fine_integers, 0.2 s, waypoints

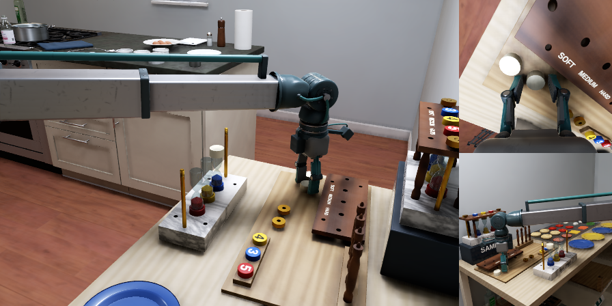R 777 590 27, 0 0 -100, 71 -70 0, 46. Base. Camera 936 -220 488, -37 82 -43, 91 42 1
77744,58958,2682,-28971,-12088,-80,4586,0,0,0

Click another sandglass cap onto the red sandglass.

77745,58958,2682,-29024,-11963,-77,1982,-3,0,0
